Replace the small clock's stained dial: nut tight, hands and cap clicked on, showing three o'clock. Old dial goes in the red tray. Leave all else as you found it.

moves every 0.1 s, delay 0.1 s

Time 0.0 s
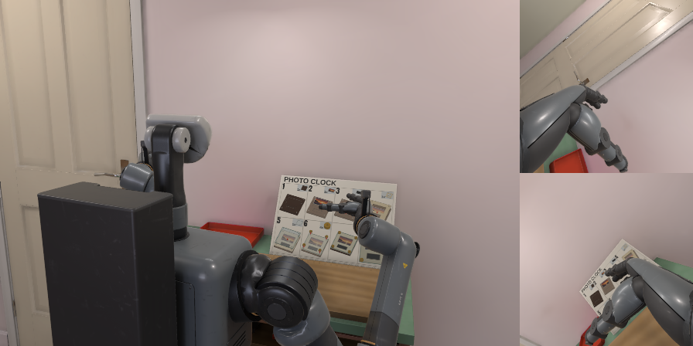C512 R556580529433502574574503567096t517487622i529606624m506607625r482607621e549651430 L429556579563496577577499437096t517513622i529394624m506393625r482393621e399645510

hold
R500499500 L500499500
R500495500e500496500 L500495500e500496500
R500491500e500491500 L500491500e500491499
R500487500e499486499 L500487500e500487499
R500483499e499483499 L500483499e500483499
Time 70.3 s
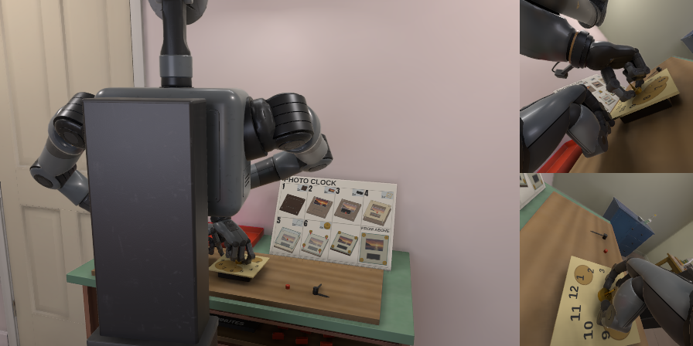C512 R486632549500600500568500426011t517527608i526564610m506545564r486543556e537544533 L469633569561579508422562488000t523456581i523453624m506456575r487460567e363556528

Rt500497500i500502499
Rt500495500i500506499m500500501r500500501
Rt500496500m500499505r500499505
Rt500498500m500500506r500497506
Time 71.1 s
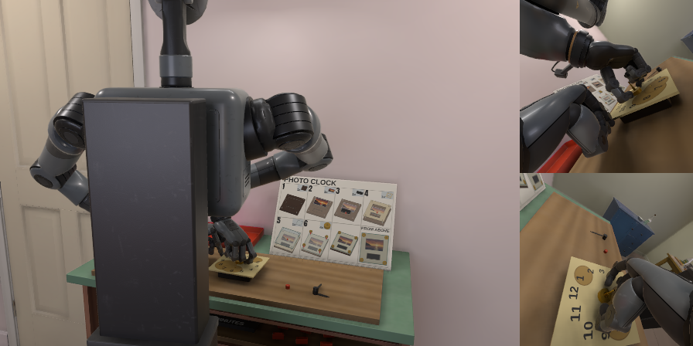C512 R486632549500600500567500426019t517522608i526571609m506544573r487540566e537544533 L469633569561579508422562488000t523456581i523453624m506456575r487460567e363556528

R500500501501523500500e507501497
R499500501501537500500
R499500501500548501500
R499500501500552501500e526505485
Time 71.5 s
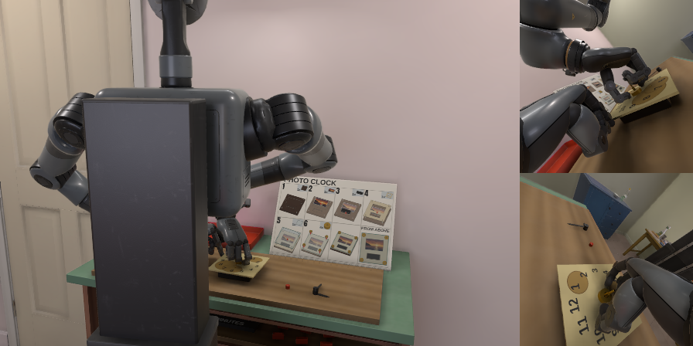C512 R486632549501600501521501402019t517522608i526571609m506544575r487540567e543546530 L469633569561579508422562488000t523456581i523453624m506456575r487460567e363556528

R500500502500553501500
R500500502500554501500
R500500502500553501500e535501473
R501501501500553501500
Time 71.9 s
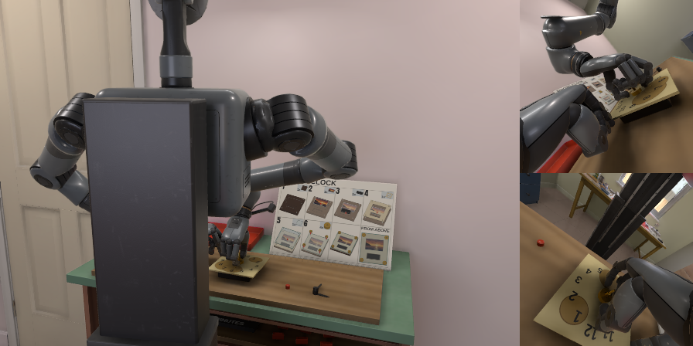C512 R486632550501600500444501417019t517522608i526571609m506544575r487540567e557547521 L469633569561579508422562488000t523456581i523453624m506456575r487460567e363556528

R501501501500553501500
R502500501501554500500
R502500501501553500500e529493467
R501500500501550501500e523505461
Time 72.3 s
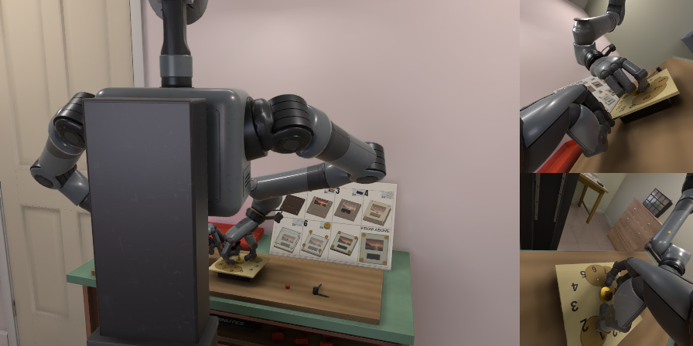C512 R487633551503600500401502484019t517522608i526571609m506544575r487540567e570546507 L469633569561579508422562488000t523456581i523453624m506456575r487460567e363556528

R500500500501548501500e516520454
R500500500502546501500
R500499499502545501500
R500499498502546500500
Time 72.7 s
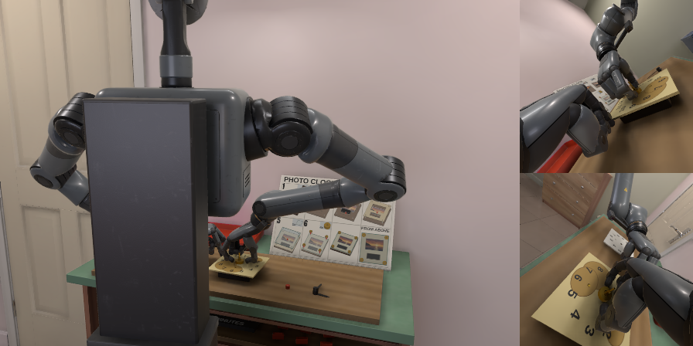C512 R488633551501600499414502551019t517522608i526571609m506544575r487540567e574557487 L469633569561579508422562488000t523456581i523453624m506456575r487460567e363556528

R500500499502550500500
R501500499502553500500
R502500499501554499500
R502499498501554499500
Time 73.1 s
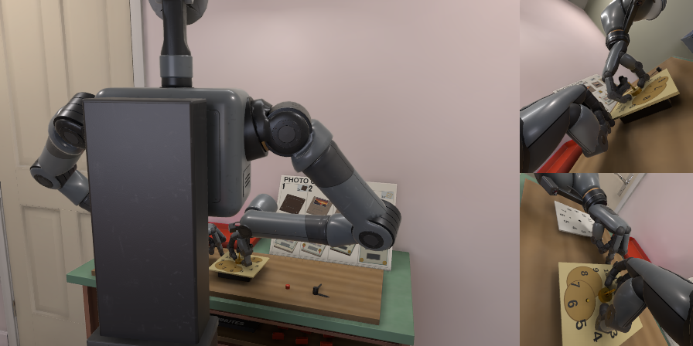C512 R489633550501600498474502597019t517522608i526571609m506544575r487540567e559579465 L469633569561579508422562488000t523456581i523453624m506456575r487460567e363556528

R500499498501554499500
R499500498501554499500e435529489
R499499498501554498500
R499499497500550498500e443514508
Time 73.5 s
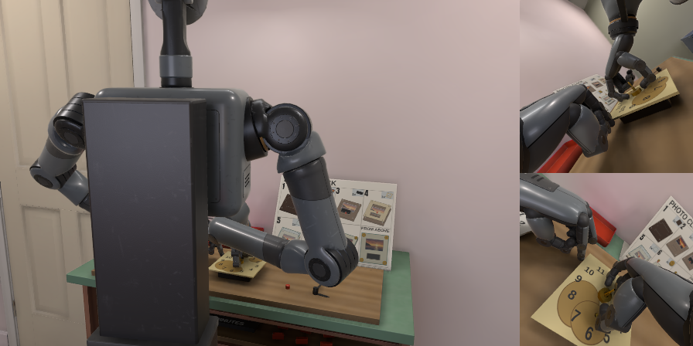C512 R489633549500600499552501585019t517522608i526571609m506544575r487540567e532591458 L469633569561579508422562488000t523456581i523453624m506456575r487460567e363556528

R498499497500539499500e459507513
R498498499500526499500
R499499500500513499500
hold
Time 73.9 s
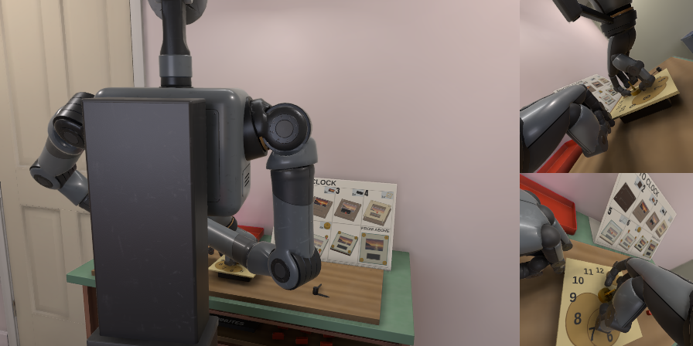C512 R488633548501600499583500556019t517522608i526571609m506544575r487540567e519593462 L469633569561579508422562488000t523456581i523453624m506456575r487460567e363556528

R500499499
hold
Rt500505500i499496500
Ri499495500
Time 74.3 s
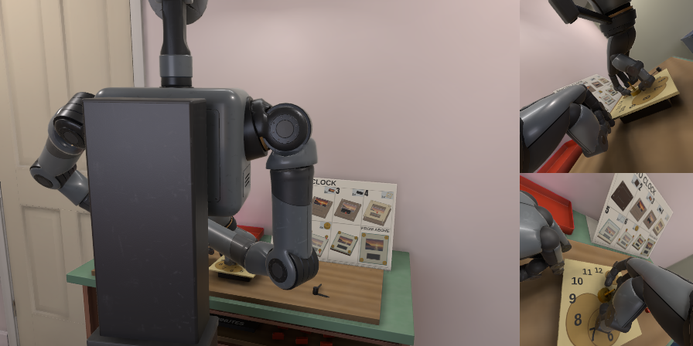C512 R488633548501600499583500556017t517522608i526570609m506544575r487540567e519593462 L469633569561579508422562488000t523456581i523453624m506456575r487460567e363556528

hold
Rt500502500i499495500
Rt500502500i499495500
Rt500497500i499495500
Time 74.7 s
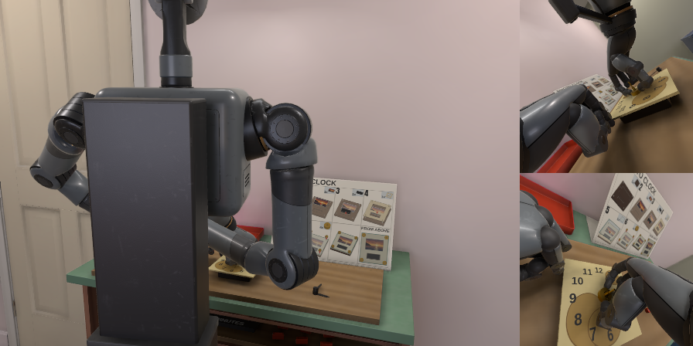C512 R488633548501600499583500556011t517526608i525563609m506544575r487540567e519593462 L469633569561579508422562488000t523456581i523453624m506456575r487460567e363556528

Rt501500499i500498499
Rt501505498i500496497m500500497r500500498
Rt501509497i499495496r500500497
R500500500m500500497r500500497
R501500501500496500500t501506498i500494498m500500497r500500497 L500500501
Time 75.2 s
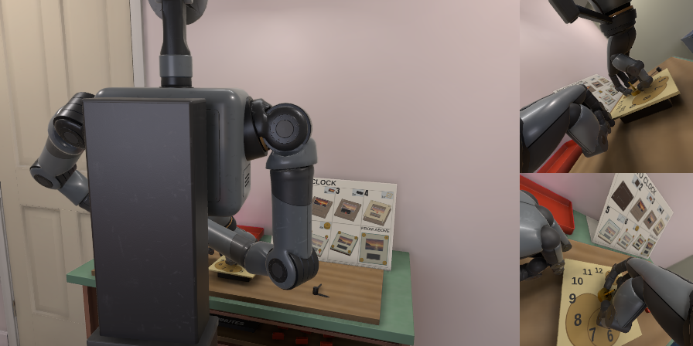C512 R488633548501600499583500557009t517527607i525563608m506544572r487540564e519593462 L469633569561579508422562488000t523456581i523453624m506456575r487460567e363556528

R501500501500486500500t501503499i500496499m500500497r500500497 L500500503
R501500502500473500500m500500497r500500497 L501500503
R502501503500459500500m500500497r500500497e551490495
R502501503500450500500t500503499i500495498m500500497 L500500500500500501500
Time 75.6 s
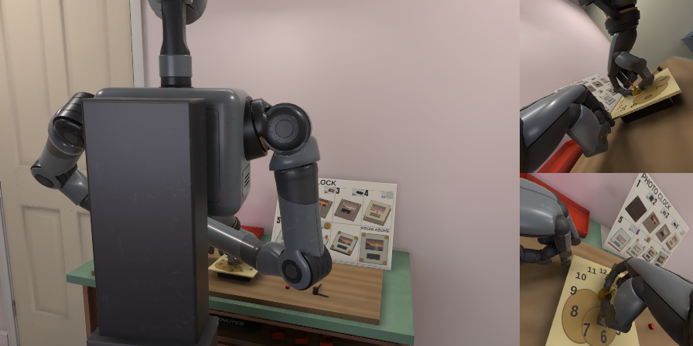C512 R489633549502600499555500584009t518527607i525563609m506544568r487540560e533591460 L469633570561579508422562488000t523456581i523453624m506456575r487460567e363556528

R501500503499447500500t500504499i500494498m500500497r500501498
R500500503499446501500t500505498i500493497e563470512 L500500501
R499501503500446501500t500506498i499492497m500501498r500501498
R499501503500446501500t501507497r500501499
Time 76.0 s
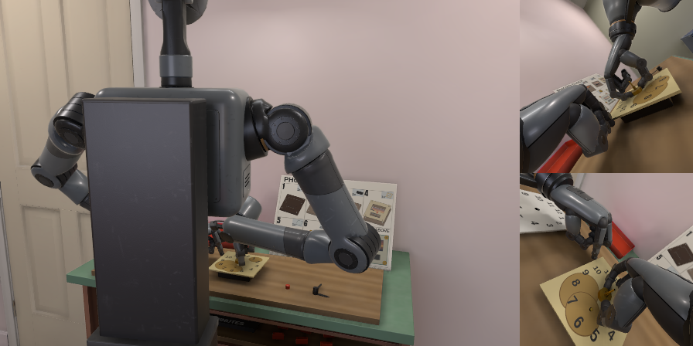C512 R489633550502600500477501597009t517528607i525563609m506544565r487541558e559579465 L469633570561579508422561488000t523456581i523453624m506456575r487460567e363556528

R498501502499446500500i499491496r500501499
R498501502499447500500r500501499
R498501502499451501500m500500499r500501499
R499501501499455501500
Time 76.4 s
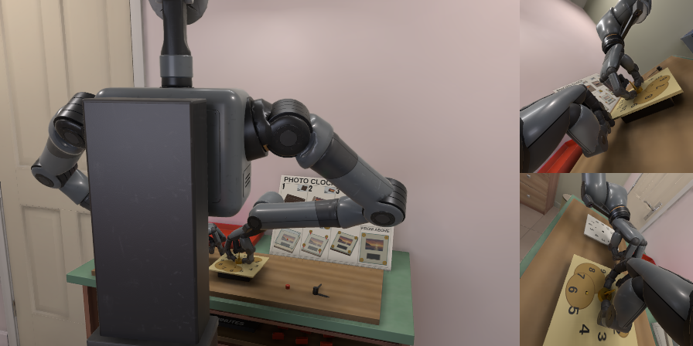C512 R487633551502600500415501553010t517528607i525563609m506545564r486542556e574558487 L469633570560579508422561488000t523456581i523453624m506456575r487460567e363556528

R499501501499457500500
R499501501499457499500
R499501500499455499500
R498500499499450500500
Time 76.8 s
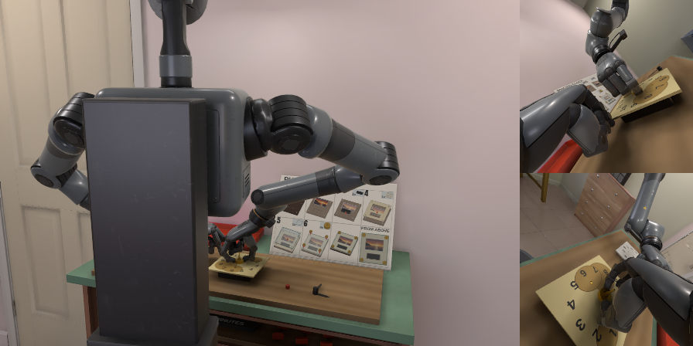C512 R487633552502600501400502490009t517528607i525563609m506545563r486543556e571544507 L469633570561579508422561488000t523456581i523453624m506456575r487460567e363556528

R498500498499446500500
R498500498499446500500
R498500498499446500500
R498500498499446499500
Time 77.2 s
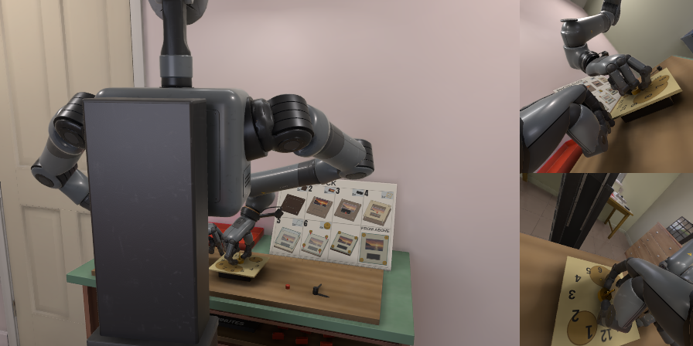C512 R486632551500600501438501422009t517528607i525563609m506545563r486543556e558546520 L469633570560579508422561488000t523456581i523453624m506456575r487460567e363556528

R499500498499446499500e462499528
R499500497500445499500
R500499498500445499500
R500498498500446499500e471493517
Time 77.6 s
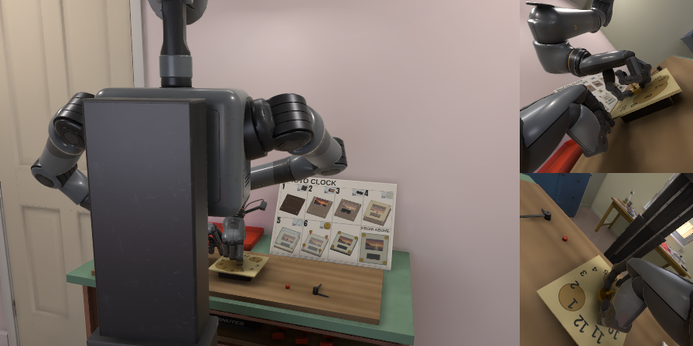C512 R486632549500600500514500401009t517528607i525563609m506545563r486543556e543546530 L469633570561579508422561488000t523456581i523453624m506456575r487460567e363556528

R501497498500452499500
R501497498500461499500
R500497499500474499500
hold
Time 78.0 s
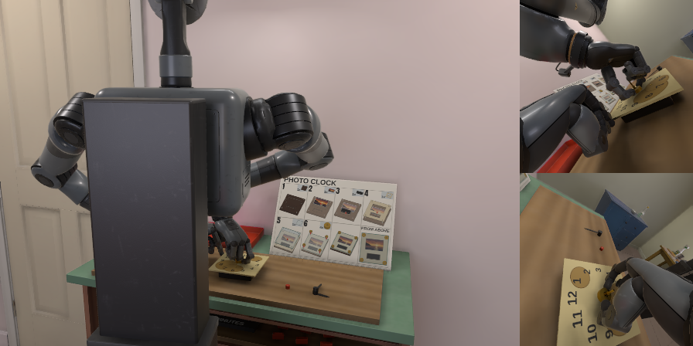C512 R486632549500600500566500425009t517528608i525563609m506545563r486543556e537543534 L469633570561579508422561488000t523456581i523453624m506456575r487460567e363556528

R500498500
hold
hold
R500500500t500504499i499495498
Rt500501500i500499500
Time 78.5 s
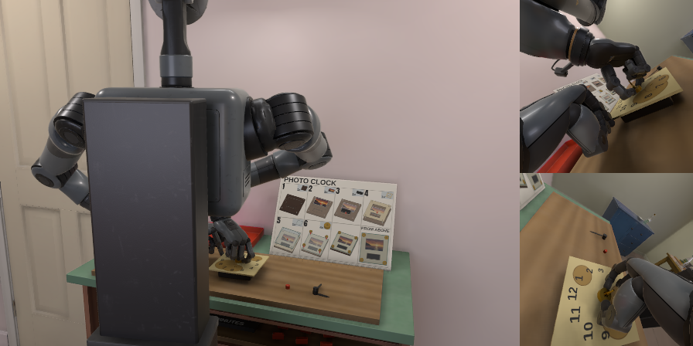C512 R486632549500600500567500426009t517528608i525563609m506545563r486543556e536543534 L469633570561579508422561488000t523456581i523453624m506456575r487460567e363556528

R500500501500499500500t500499500i500501500
R500499501500501500500t500498500i500502500
R500499501501511500500t500497499i500502499
R500500501501523500500t500497499i500502499
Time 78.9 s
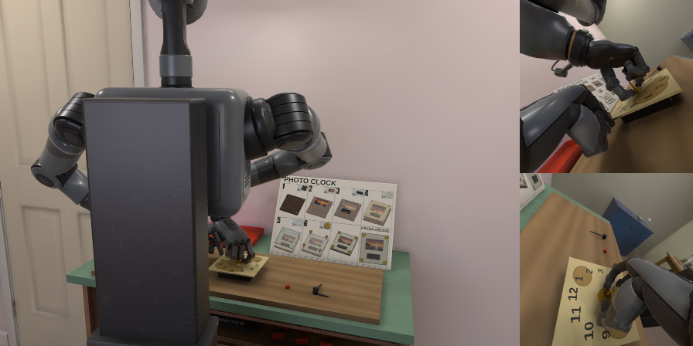C512 R486632549500600501562500422013t517526608i526566610m506545563r486543556e537543534 L469633570561579508422561488000t523456581i523453624m506456575r487460567e363556528

R500501501500537500500t501495500i501507499m500499504r500499503e513504493
R499501501500548501500t501497500m500498507r500498506
R499500502500553501500i500503500m500498507r500498508
R500500501500554501500m500500506e530504482
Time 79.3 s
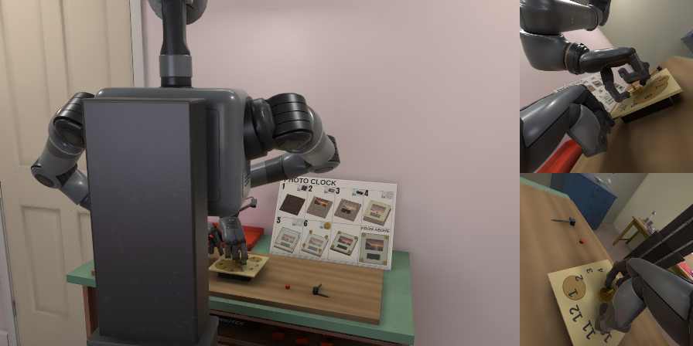C512 R485632550501600501501501400019t518521607i526572609m506543569r487541562e545546529 L469633570561579508422561488000t523456581i523453624m506456575r487460567e363556528

R500500501500553501500m500501505r500500504
R500500502500553501500
R501501501500553501500e536499471
R502501501500554500500r500500501
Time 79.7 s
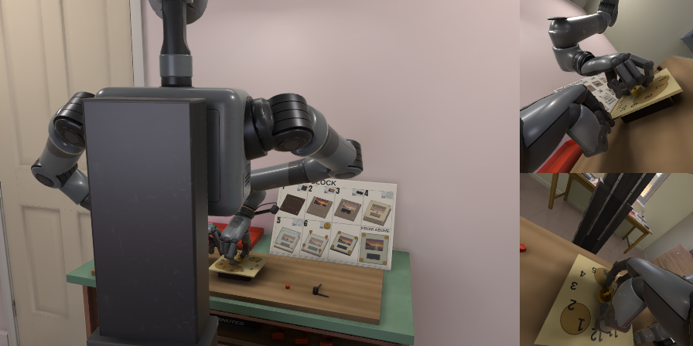C512 R486632551501600500429501430019t518521607i526571609m506544574r487541566e560546519 L469633570561579508422561488000t523456581i523453624m506456575r487460567e363556528

R502500501501554500500
R502501501501553501500
R501501500501550501500e523506462
R501500500501546501500e517518457
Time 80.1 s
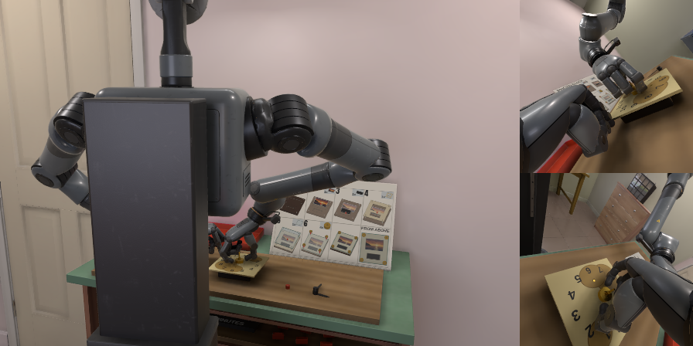C512 R487633552503600499400503502019t518521607i526571609m506544574r487541567e572546504 L469633570561579508422561488000t523456581i523454624m506456575r487460567e363556528

R500499499502544501500
R500500499502544501500
R500500499501546501500
R501500498501550500500
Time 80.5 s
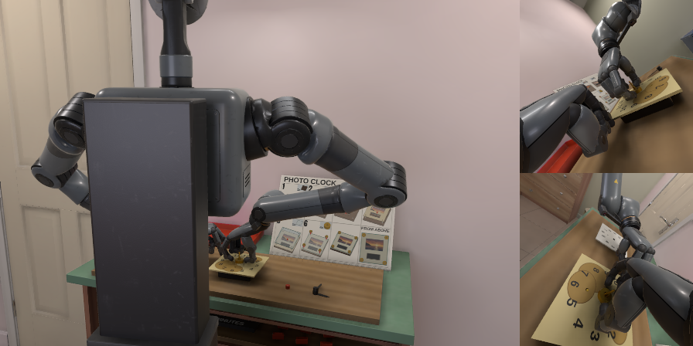C512 R487633552501600499423502563019t518521607i526571609m506544574r487541567e573561484 L469633570561579508422561488000t523456581i523454624m506456575r487460567e363556528

R502499498502553499500
R502499498502554499500
R501500498501555499500
R500500498501555499500e440538477 L500500500
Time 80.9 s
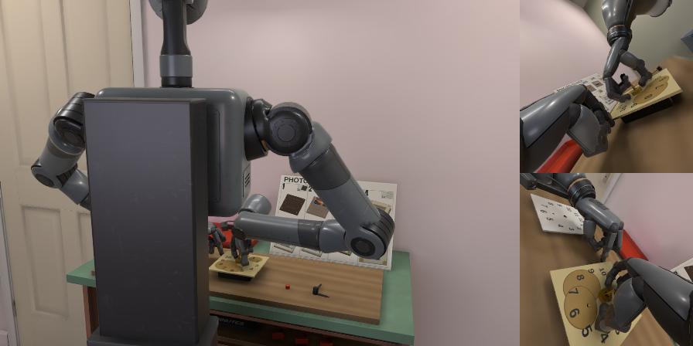C512 R488633550501600498492502600019t518521607i526571609m506544574r487541567e554582464 L469633570561579508422561488000t523456581i523454624m506456575r487460567e363556528

R500499498501554499500
R500499498501554499500
R499499497501551499500e442516506
R498499497500540499500e458509513
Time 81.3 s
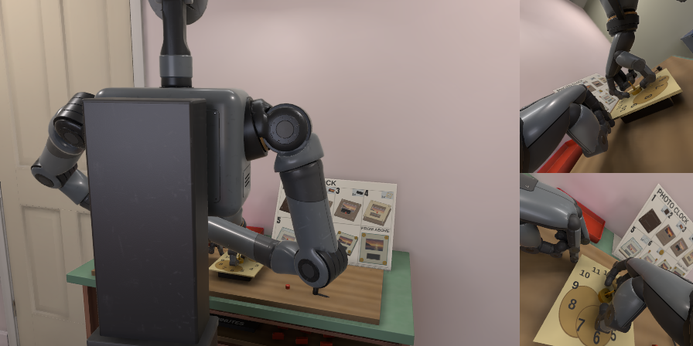C512 R489633549500600499565501576019t518521607i526571609m506544574r487541567e529592461 L469633570561579508422561488000t523456581i523453624m506456575r487460567e363556528

R498499498500528499500
R499499499500514499500
hold
hold
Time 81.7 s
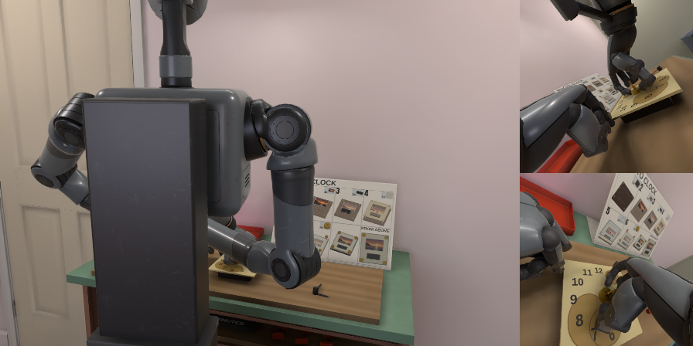C512 R488633549501600499583500556019t518521607i526571609m506544574r487541567e521593463 L469633570561579508422561488000t523456581i523453624m506456575r487460567e363556528

Rt500501500i500499500
Rt500505500i500495500
hold
Ri500495500
R500500500i500495500
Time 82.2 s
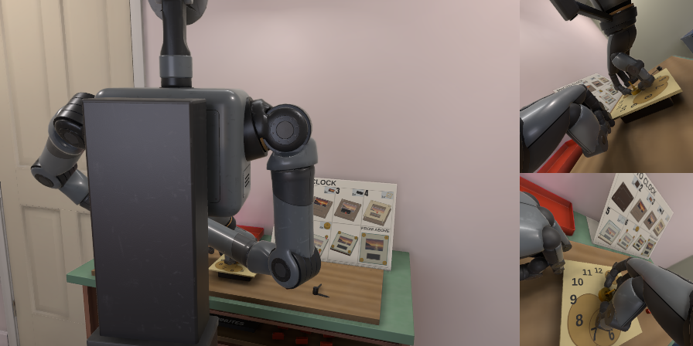C512 R488633549501600499583500556013t518526607i526567609m506544574r487541567e521593463 L469633570561579508422561488000t523456581i523453624m506456575r487460567e363556528

Ri500495500
Rt500499500i500498499
Rt500503499i500496497m500500498r500500498
Rt501507498i500494496m500500497r500500497
R500500500500492500500m500500497r500500497
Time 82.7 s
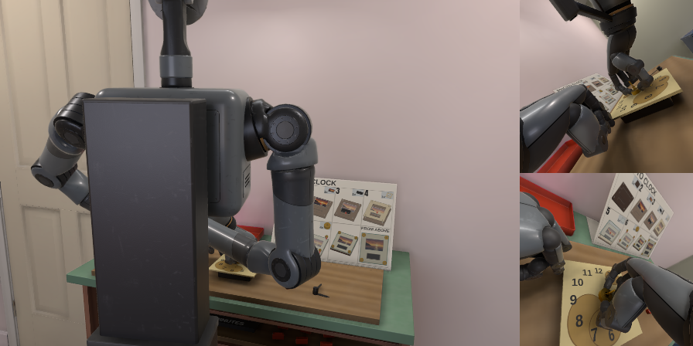C512 R488633549501600499582500557010t517527607i525564608m506544573r487541565e521593463 L469633570561579508422561488000t523456581i523453624m506456575r487460567e363556528

R501500501500481500500i500493498m500500497r500500497
R501500502500467500500t500503499i499496499m500500497r500500497e541492496
R501500502500454500500m500500497r500500497
R501501503500448500500t500503499i499495498m500500497r500500497
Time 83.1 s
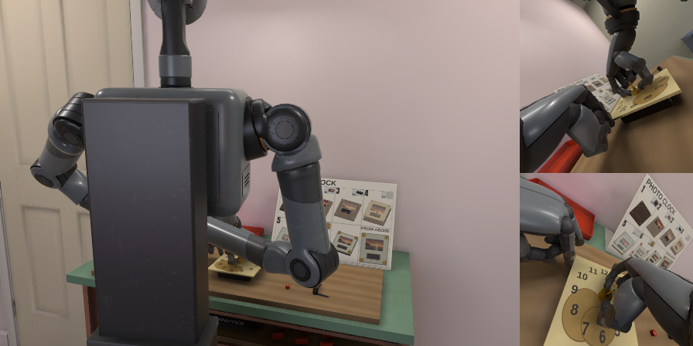C512 R488633550501600499548500588010t517527607i525564609m506544569r487541561e537590462 L469633570561579508422561488000t523456581i523454623m506456575r487460567e363556528

R501501503500447500500t501504499i500494498m500500497e562473507
R500500503499446500500t501505498i500493497m500500497r500501497
R499501503499446500500t501506498i500492497m500500497
R499501503500446501500t501507497m500501498e549454535
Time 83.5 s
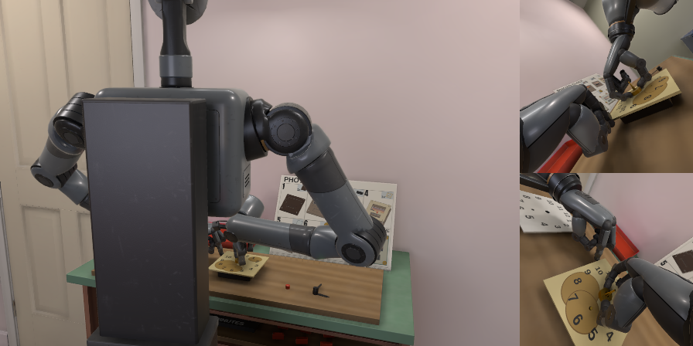C512 R488633551502600499470501595010t517527607i525563609m506544565r487541558e561577469 L469633570561579508422561488000t523456581i523454623m506456575r487460567e363556528

R498501502499446501500i499491496r500501499
R498501502499449500500m500501499
R498501502499453500500r500501499
R499501501499455500500
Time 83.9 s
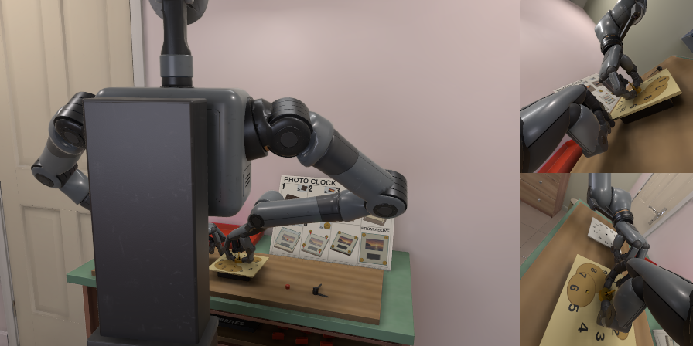C512 R487632551502600500412502547010t517527607i525563609m506545563r486543557e575555491 L469633570561579508422561488000t523456581i523454623m506456575r487460567e363556528

R499501501499457500500
R499501501499457500500e487476543
R499501500499453500500
R498500499499448500500 Li500499500
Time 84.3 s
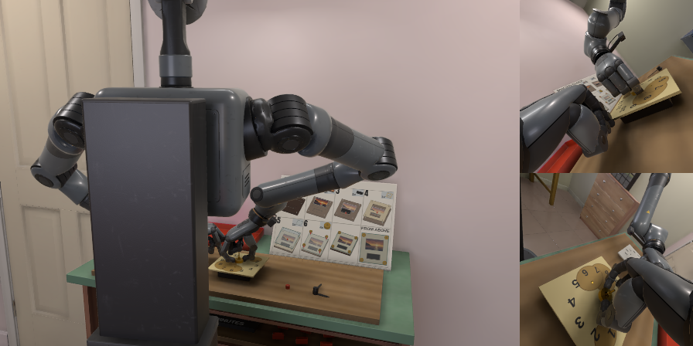C512 R486632552501600501402502483010t518528607i525564609m506545563r486543556e570543509 L469633570561579508422561488000t523456581i523454623m506456575r487460567e363556528

R498500499499446500500
R498500499499446499500 Li500498501
R498500498499446499500e462503533 Li500496502
R498500498499445499500 Li500497501
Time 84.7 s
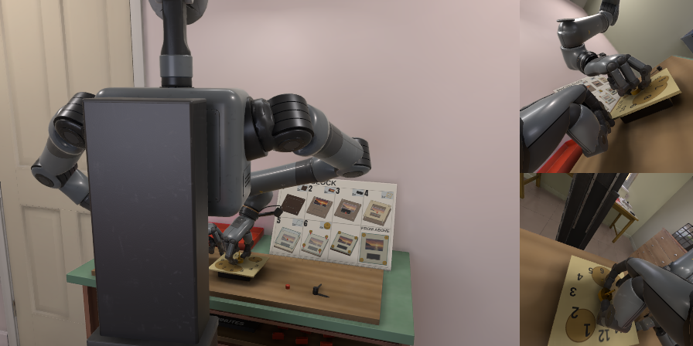C512 R486632551500600501444501417010t518528607i525564609m506545563r486543556e556545522 L469633570560579508422561488000t523456581i524453624m506456575r487460567e363556528

R499500498499445499500 Li500499500
R499500498500446499500e464496522
R500499498500446499500
R500498498500447499500
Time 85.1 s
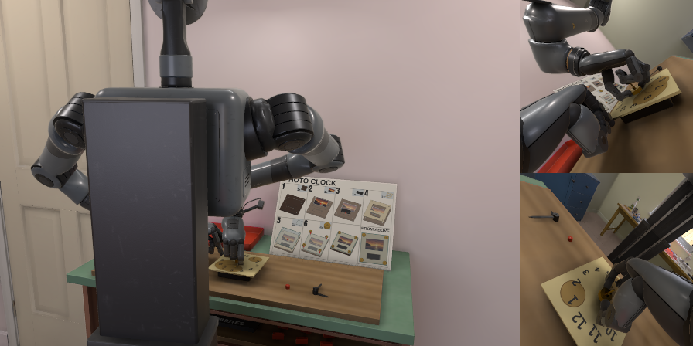C512 R486632550499600500522500402010t518528607i525564609m506545563r486543556e542544531 L469633570561579508422561488000t523456581i523453624m506456575r487460567e363556528

R500497499500455499500
R500496500500466499500
R500497500501480499500 Li500498501
hold
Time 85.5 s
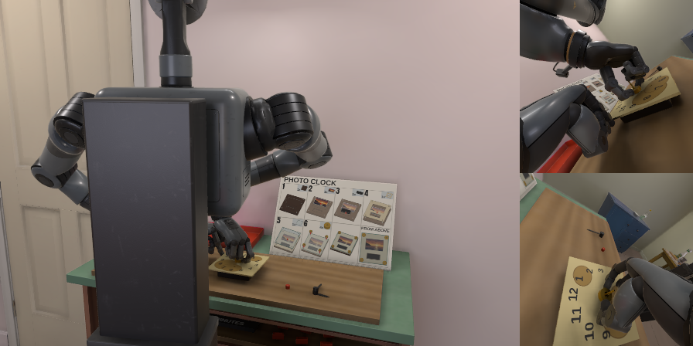C512 R486631549500600500567500426010t518528607i525564609m506545563r486543556e536542534 L469633570561579508422561488000t523456581i524453624m506456575r487460567e363556528

Li500499500
hold
hold
hold
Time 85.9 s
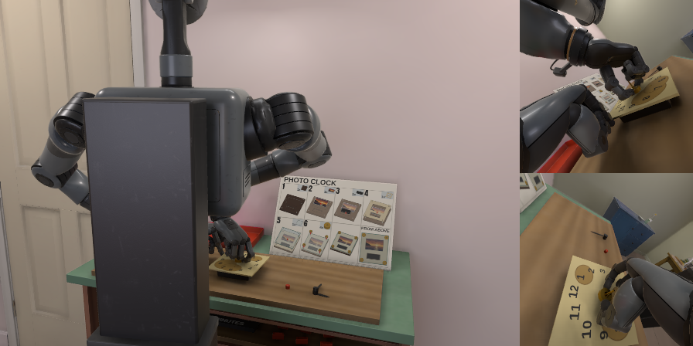C512 R486631550500600501568500426010t518528607i525564610m506545563r486543556e536542534 L469633570561579508422561488000t523456581i524453624m506456575r487460567e363556528

R500500499t500504499i499494498
R500501500t500501500i500499500
Rt500499500i500501500
R500499501500502500500t500498500i500502500e498497502
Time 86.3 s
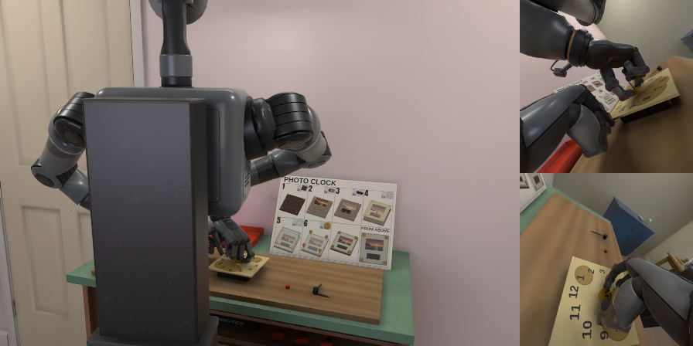C512 R486632550500600501568500426011t517527608i526565610m506545563r486543556e536542534 L469633570561579508422561488000t523456581i523453624m506456575r487460567e363556528

R500499501500511500500t500497500i500502499
R499499501500523500500i500502499
R499500501500537500500t500496500i500506499m500499503r500499503
R499501501500547500500m500499507r500499505
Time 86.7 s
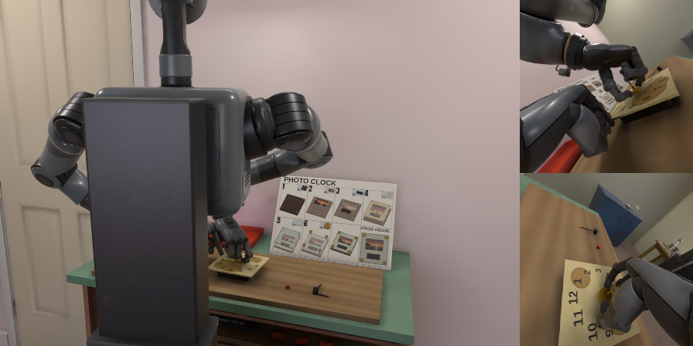C512 R485631550501600501539500408016t517524608i526568609m506545564r486542557e539543533 L469633570561579508422561488000t523456581i523453624m506456575r487460567e363556528

R500501501500552501500i500503500m500498507r500499505e526504487
R500500502500554501500m500500507r500499506
R500500502500554501500m500500505r500499505
R501501501500553501500r500499504
